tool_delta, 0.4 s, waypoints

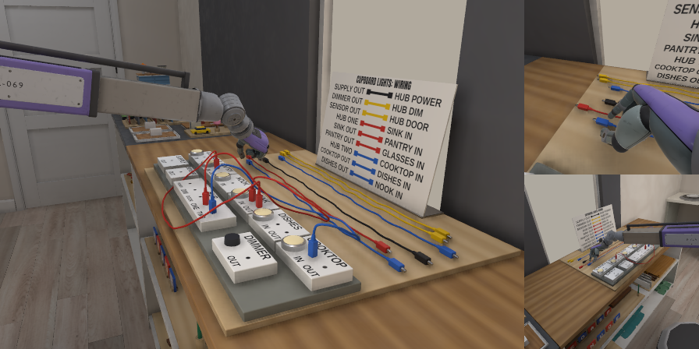R -45 325 1232, -30 80 52, 93 11 36, 6, tips 15 30 122, 15 66 123, 6 36 87, -8 32 79, -18 32 70. Base. Camera 1212, 0 30 95, 100 1 0

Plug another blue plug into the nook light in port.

R504506508501501499501t500500500i500500500m500500500r500500499l500500500
